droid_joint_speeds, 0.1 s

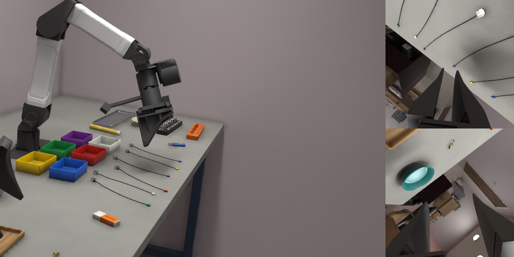R joints -39 -44 150 30 44 -3, 285 -328 113, 83 25 -50, 2 88 48, 75. L joints -5 7 109 42 65 9, 411 253 87, 38 -38 -84, -7 89 -44, 21. Camera 604 -1033 487, -5 97 -26, 99 8 12

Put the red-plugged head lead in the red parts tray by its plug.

[0.00, 0.00, 0.00, 0.00, 0.00, 0.00, 0.00, 0.61, 0.09, 0.07, -0.74, 0.48, -0.52, 0.72]
